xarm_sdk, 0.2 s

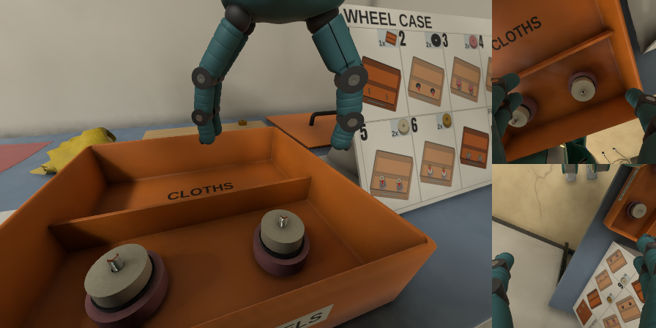R 293 -83 343, 0 0 -100, 0 100 0, 126, tips 0 -75 146, 12 74 147, -12 74 147. L 314 169 140, 1 0 -100, 56 -83 0, 113, tips 0 65 146, 12 -65 147, -12 -65 147. Base. Head 45 30. Camera 172 64 201, 61 61 -50, 71 -71 0
right.set_servo_cartesian([293.2, -82.8, 342.7, -180.0, 0.0, 179.9])
right.set_gripper_position(850)
right.move_thumb(0.0, -74.9, 145.6)
right.move_index(11.5, 73.6, 146.7)
right.move_middle(-11.5, 73.6, 146.7)
left.set_servo_cartesian([313.8, 168.7, 140.0, 179.8, -0.7, 34.0])
left.set_gripper_position(761)
left.move_thumb(0.0, 65.5, 146.1)
left.move_index(11.5, -64.6, 146.8)
left.move_middle(-11.5, -64.5, 147.1)
base.move(0.0, 0.0, 0.0)
head.move(45.0, 30.0)

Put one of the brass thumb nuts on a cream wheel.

right.set_servo_cartesian([293.2, -82.7, 342.7, -180.0, 0.0, 179.9])
left.set_servo_cartesian([322.3, 182.9, 140.0, 179.8, -0.6, 34.1])
left.set_gripper_position(660)
left.move_thumb(0.0, 58.5, 146.1)
left.move_index(11.5, -52.6, 146.8)
left.move_middle(-11.5, -53.5, 147.1)
